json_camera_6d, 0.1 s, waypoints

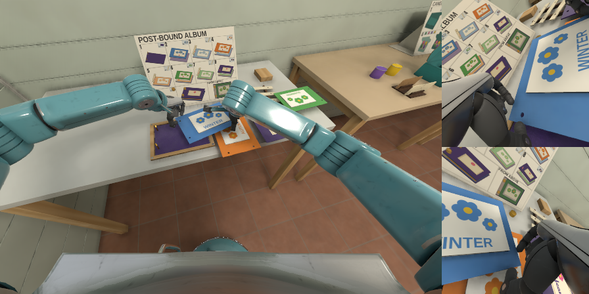R 55 -94 588, 0 58 82, 25 -79 56, 20, tips 15 23 106, 17 71 108, 6 45 62. L -170 -110 601, 0 57 82, -25 79 -56, 21, tips 15 -21 107, 17 -72 108, 6 -44 68. Base. Head 0 54. Camera 1322, 0 -58 -81
{"right": {"position": [0.055, -0.094, 0.588], "rotation": [-0.968, -0.209, 0.141, 0.252, -0.790, 0.558], "gripper": 0.020, "thumb": [0.015, 0.023, 0.106], "index": [0.017, 0.071, 0.108], "middle": [0.006, 0.045, 0.062]}, "left": {"position": [-0.170, -0.110, 0.601], "rotation": [0.968, 0.209, -0.142, -0.252, 0.792, -0.555], "gripper": 0.021, "thumb": [0.015, -0.021, 0.107], "index": [0.017, -0.072, 0.108], "middle": [0.006, -0.044, 0.068]}, "base": [0.000, 0.000, 0.000], "head": [0.001, 0.948]}

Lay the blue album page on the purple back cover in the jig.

{"right": {"position": [0.054, -0.095, 0.589], "rotation": [-0.968, -0.208, 0.141, 0.251, -0.791, 0.558], "gripper": 0.006, "thumb": [0.017, 0.028, 0.105], "index": [0.018, 0.066, 0.106], "middle": [0.006, 0.045, 0.063]}, "left": {"position": [-0.167, -0.110, 0.601], "rotation": [0.966, 0.211, -0.148, -0.257, 0.791, -0.555], "gripper": 0.006, "thumb": [0.017, -0.025, 0.106], "index": [0.017, -0.068, 0.107], "middle": [0.006, -0.044, 0.069]}, "base": [-0.010, 0.081, -0.085], "head": [0.011, 0.948]}
